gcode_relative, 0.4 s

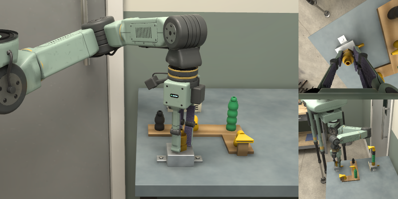R 593 -172 891, -1 -1 -100, 79 61 -1, 28. Base. Camera 186 -847 1291, 41 84 -36, 90 -43 1

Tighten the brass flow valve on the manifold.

G91 G1 X-0.4 Y-0.5 Z-0.1 A0.0 B0.0 C0.0 S44.5
